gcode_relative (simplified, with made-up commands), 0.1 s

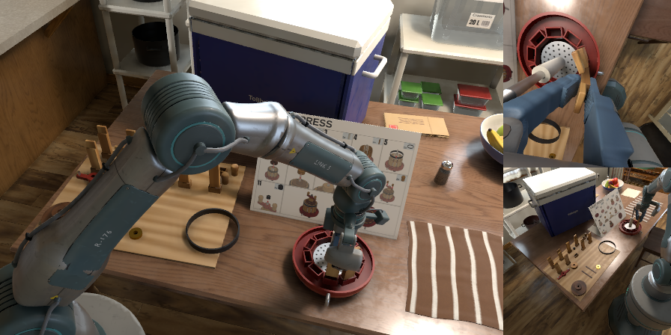R 300 -535 911, 0 1 -100, -99 16 0, 13. Base. Camera -298 -365 1706, 74 4 -67, 7 -100 2

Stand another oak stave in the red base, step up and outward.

G91 G1 X0.0 Y0.0 Z0.0 A0.0 B0.0 C0.0 S0.0
